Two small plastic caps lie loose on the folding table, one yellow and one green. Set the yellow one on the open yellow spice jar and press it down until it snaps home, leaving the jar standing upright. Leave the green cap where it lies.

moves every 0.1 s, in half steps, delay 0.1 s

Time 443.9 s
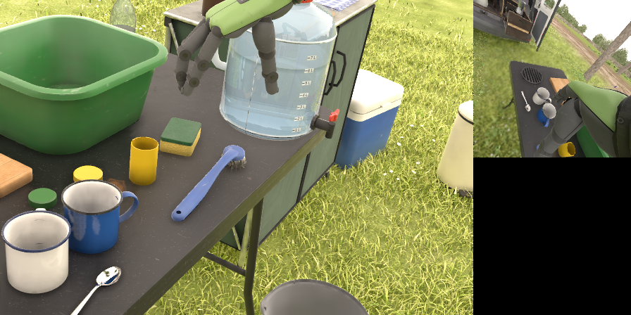C531 R510580433500600500404500472096t515488623i521606624m504606625r487607622e531469478

hold
Rm500498500
Ri498500500m500481499r500489501
Ri496500500m500456485r500458494
Ri495500500m502445462r502437467
Rm502460457r503450448
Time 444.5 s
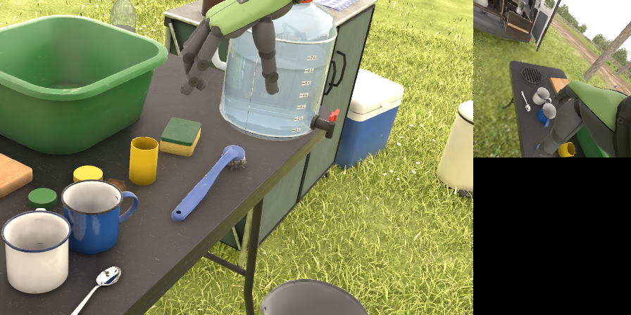C531 R510580433500600500404500472085t515488623i518605624m504571617r487576620e531469478

Ri498500500m502483470r502479458
Rm501496487r501496480
Rm500499494r500499493
Rm500500495r500500495
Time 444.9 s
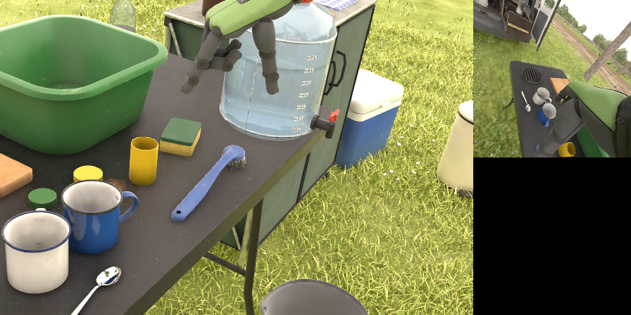C531 R510580433500600500404500472072t515488623i515605624m506544578r490539571e531469478

R500506500r500501496e500506500
R500518500e500520500
R500536500e498534496
R500548498e495542490
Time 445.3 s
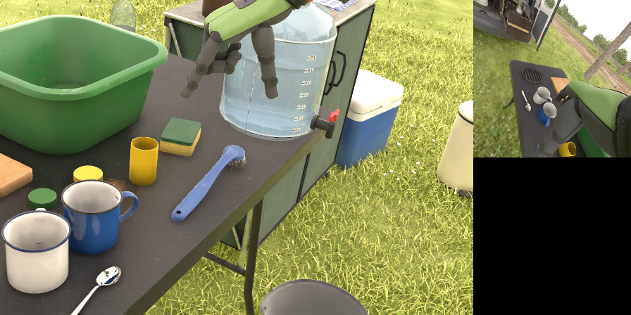C531 R510583433500600500404500472072t515488623i515606624m506544574r490540566e531471478

R500552498e493546489
R500548498e496544494
R500538500e505544508
R502522500e507528509
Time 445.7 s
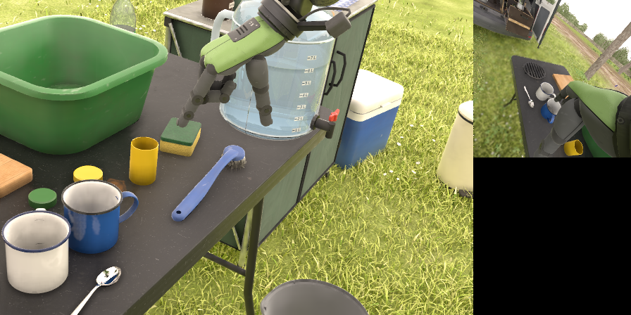C531 R510594433500600501404501472072t515488623i515606624m506544574r490540566e530481477

hold
hold
hold
hold
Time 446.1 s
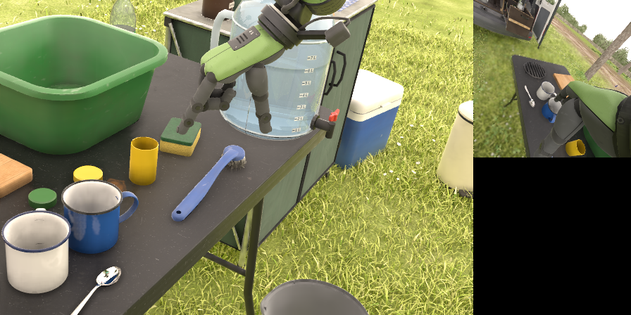C531 R510595433500600500404500472072t515488623i515606624m506544574r490540566e531484478

R498500504t500501500i500499500
R495498516498500504500t500509502i500491502
R493498531497502508500t500512501i500488501
R490498545497504514500t500508502i500492502
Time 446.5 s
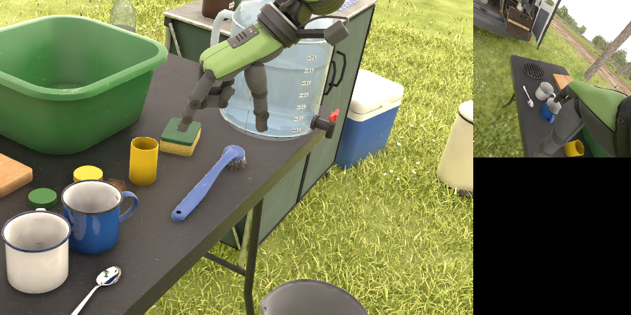C531 R509595435498600499404498472064t515493624i515600625m506544574r490540566e533486482

R485500555498504518500t500515502i500485502m500500498r500500498
R483504556498504522500t500503500i500496500m500500501r501500500
R478506550498504524500t500499499i500501499m500500501r500500501
R474510544500506526500t500496498i500504498m500500501r500500501
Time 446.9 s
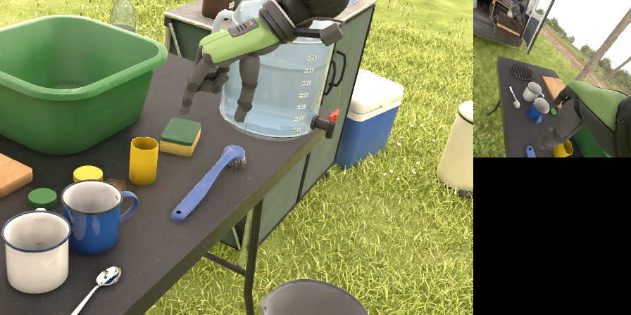C531 R505596446484599497404484475046t515504626i515588626m506544574r491540565e554503506

R465516541504510526500t500500499i500500499
R457522538508512525500t500503500
R449530534512514523500t500512500i500488500m500500499r500500499
R438538531515518517500t500502500i499500500m500500499r499500500
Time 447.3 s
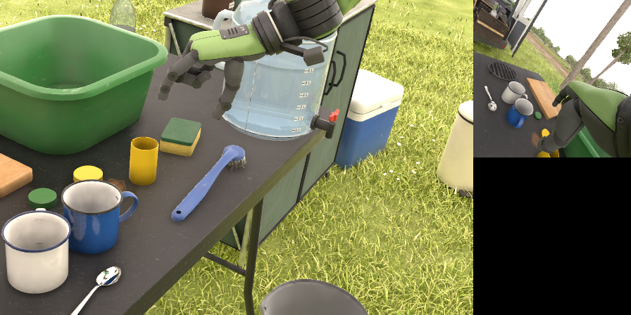C531 R496599456466594503407467482048t515503625i515589625m506544574r490540566e580536514

R426546526517520511500m501500500r499500500
R417554521516518503500i500506500m500500501r500500501
R413556517516516495500r501500500
R415558519515516487500
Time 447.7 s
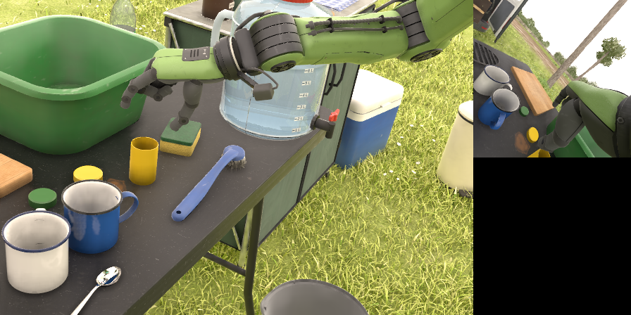C531 R481610462463591519407464490046t515505624i515589625m506544574r490540566e587572495

R419560521514514481500
R424564526514510479500
R430568532512508477500
R441572537510508475500
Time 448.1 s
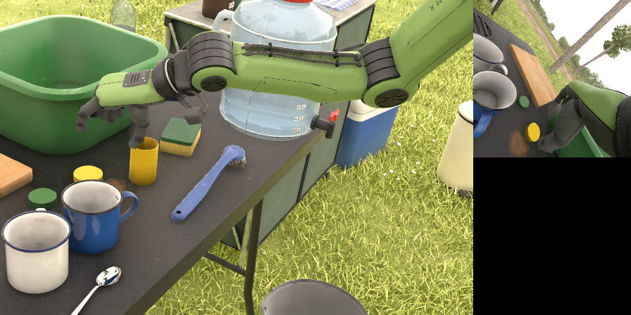C531 R466622465476592530403476495047t515505624i515589625m506544575r490540566e572585474

R453572540510506475500
R471566539508504479500
R485554533505502484500
R494538527503502490500
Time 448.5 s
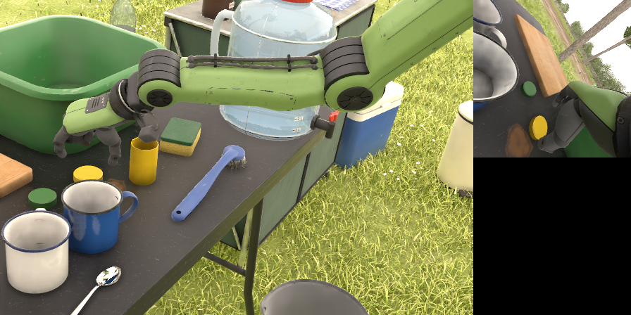C531 R456639473496593536400496498047t515505624i515589625m506544575r490540566e556583462

R498524518501500494500
hold
R500502504
hold
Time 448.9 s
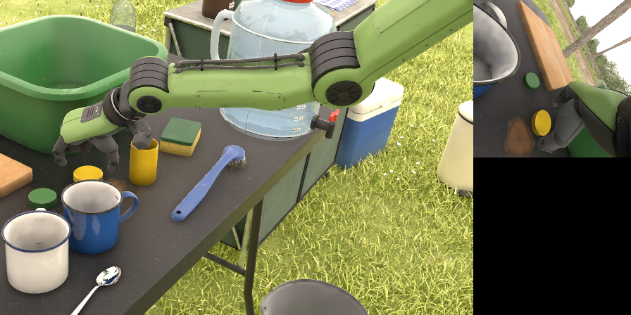C531 R455644476500593537400500498047t515505624i515589625m506544575r490540566e551580460

hold
hold
R500498500500500500500
hold
R502500500
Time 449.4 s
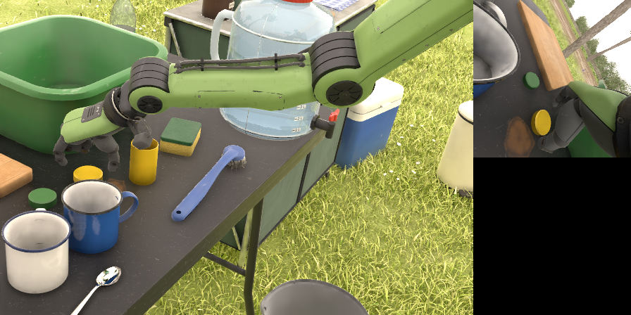C531 R455644476499593537400500498047t515505624i515589625m506544575r490540566e551580460

R502502500
R502506502
R502510502t500501500i500498500
R502510500500498500500t500507500i500493500m500500499r500500499
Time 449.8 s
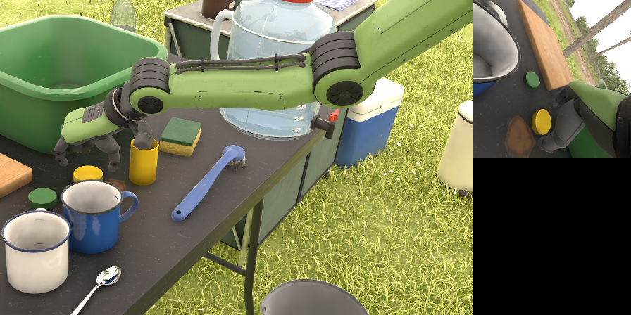C531 R456644476500593537400500498047t515505624i515589625m506544575r490540566e551580460

R502510500t500501500i500499500r499500500
R502512500500498500500t500509500i500491500m500500498r500500499
R500512500t500499500i500501500m500500501r500500501
R500510500500498500500m500500501
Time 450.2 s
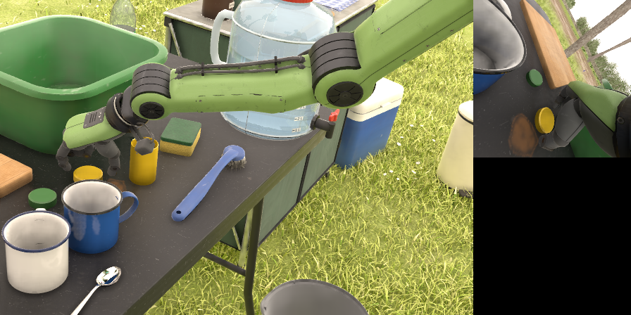C531 R456647476499593537400500497040t515509625i515585625m506544573r490540565e551581460

R500510500
R500510500
R500510500500498500500
R500510500
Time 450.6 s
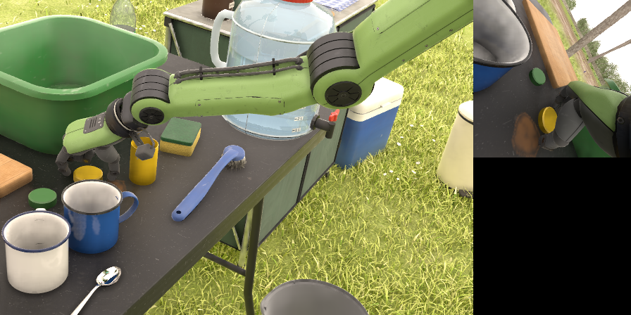C531 R456649476499593537400500496042t516508624i515586625m506544574r490540566e550580459

R502514500500498500500t500501500
R500500500500500500500t500501500
hold
hold
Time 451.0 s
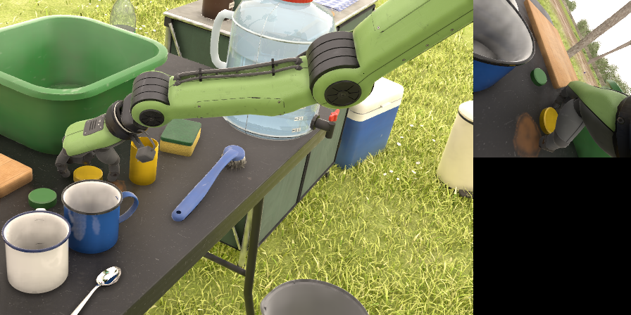C531 R456650476498593538400500495043t514507624i515586625m506544574r490540566e550580458

hold
R502502500
hold
hold
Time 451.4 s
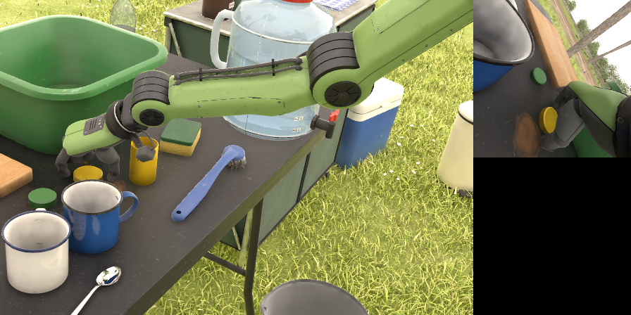C531 R456650476498593538400500495042t515508624i515586625m506544574r490540566e550580459

hold
R502500500t501501500i500498500
Rt501505500i500495500
hold
Ri500495500
Rt500504500i500495500
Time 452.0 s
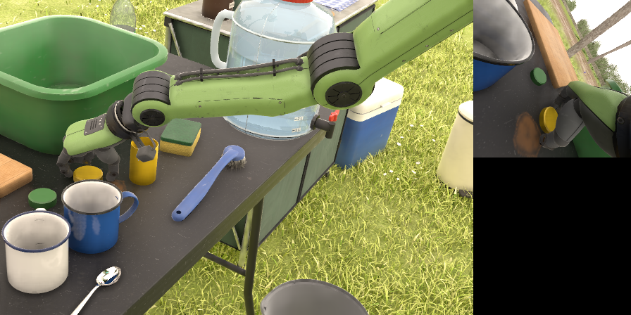C531 R456650476498593538400500495037t515511624i515582625m506544574r490540566e550580459

Ri500495500
Rt500504500i500495500
Rt500504500i500495500
Rt500504500i500495500
Rt501506499i501493499m500500499r500500499
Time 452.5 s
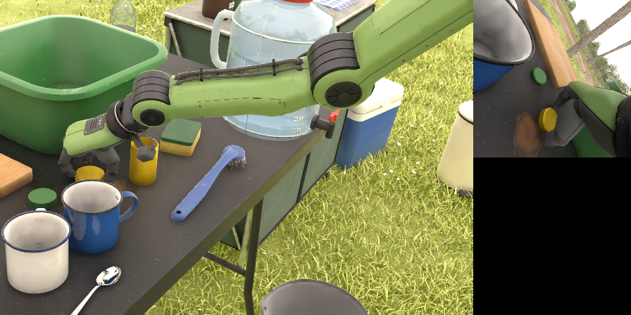C531 R456650476498593538400500495031t514514624i515577625m506544574r490540566e550580459

Rt502516498i502484497m500500497r500500497
Rt502525495i503475494
Rt502526495i503475494m500500497r500500497
Rt502527494i503474493m500500497r500500497
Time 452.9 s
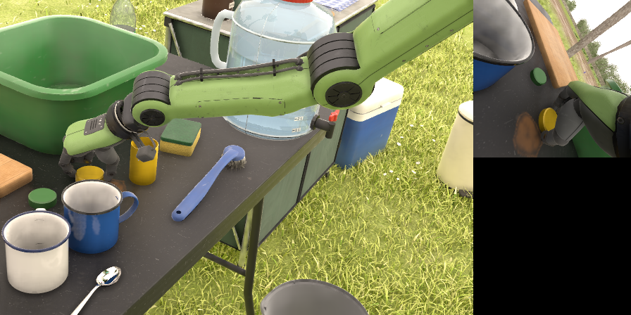C531 R456650476498593538400500495028t515516624i515575625m506544572r490540564e550580459

Rm500500497r500500497
Rm500500497r500500497
Rt502527494m500500497r500500497
hold
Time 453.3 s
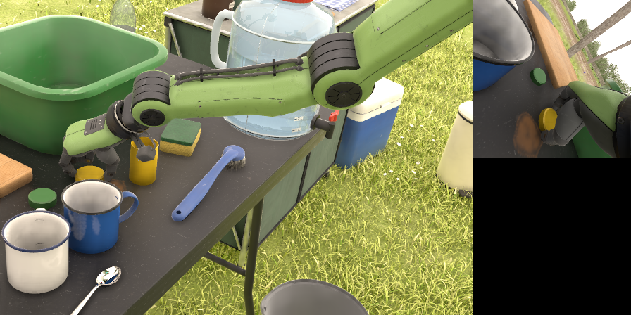C531 R456650476498593538400500495028t515516624i514574625m506544568r490540560e550580459

R500490500500500502500m500500497r500501498
R502478502500502502500
R506456503500504504500
R514434503501506508500m500501498r500501499
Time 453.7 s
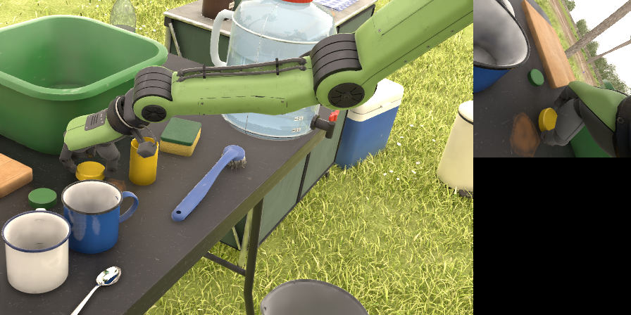C531 R457646477498593538400499496028t515516624i514574625m506544565r490541557e552581460

R531422505501508510500
R547420510503510510500
R559436513503508508500r500501499
R569458514501506508500
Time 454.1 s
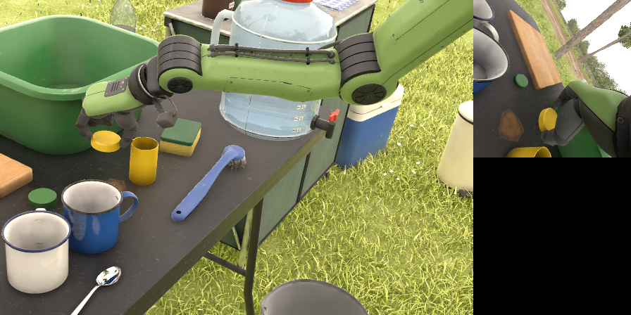C531 R464630478493592539400492502028t515516624i514574625m506545563r490542557e562583470

R567484514499504506500
R557502513498502504500
R541510509498500502500
R526510504
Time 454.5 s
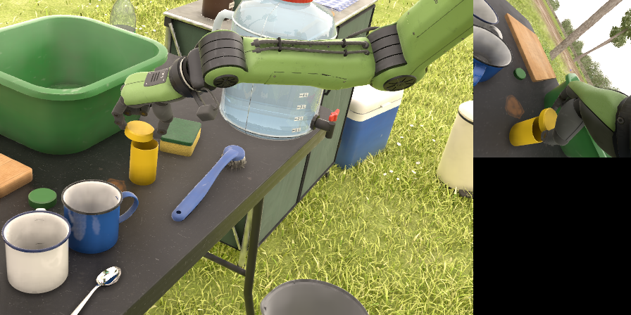C531 R477627481490592539401487504028t515516624i514574625m506545563r490543556e576581482

R512506501
R504504500500500500500
hold
R500500500
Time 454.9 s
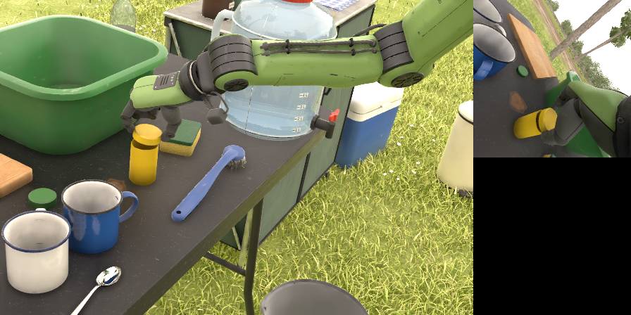C531 R480628482490592538401487504028t515516624i514574625m506545563r490543556e579580485

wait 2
R500504498498500500500
R500508498496502500500
R500510498498500500500
R500508498
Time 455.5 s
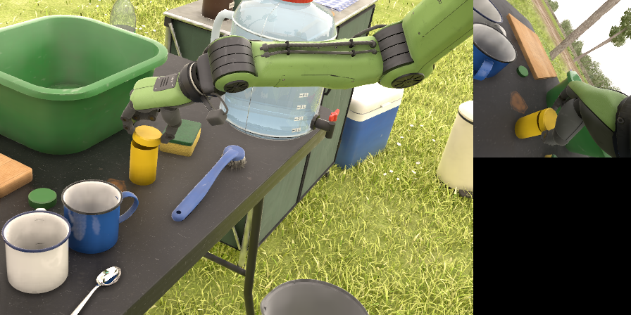C531 R480629482490592537401487505028t515516624i514574625m506545563r490543556e579580484

R500506500500498500500
R498504500
R496504500
R494502500
